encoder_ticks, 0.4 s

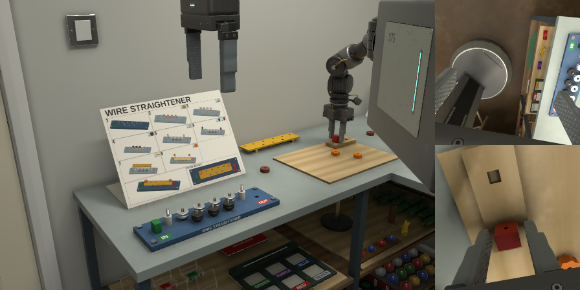R joints 87 112 -123 72 -56 11 15, 61 -793 46, 0 0 -100, -62 79 0, 38. L joints 149 10 -128 106 -49 49 -145, 457 107 443, 0 -1 -100, 50 -87 0, 110. Torso joints 737. Base. Camera 396 734 554, 8 -94 -33, -100 -7 -3
3041,3326,651,2867,1406,2179,2216,38,3747,2160,596,3257,1492,2609,398,110,737,0,0,2048

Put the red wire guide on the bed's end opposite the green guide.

3040,3327,651,2870,1408,2178,2212,13,3747,2160,596,3258,1492,2609,398,110,737,0,0,2048
